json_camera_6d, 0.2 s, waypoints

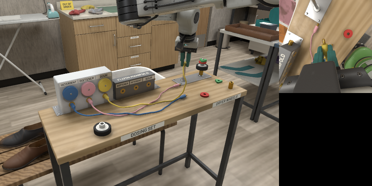R 213 -139 1081, 6 77 64, 95 15 -27, 14. Camera 1342, 1 -88 -47
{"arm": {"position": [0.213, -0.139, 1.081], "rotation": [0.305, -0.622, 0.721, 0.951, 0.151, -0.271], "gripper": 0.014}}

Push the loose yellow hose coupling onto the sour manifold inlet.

{"arm": {"position": [0.155, -0.132, 1.066], "rotation": [0.046, -0.646, 0.762, 0.999, 0.027, -0.037], "gripper": 0.000}}
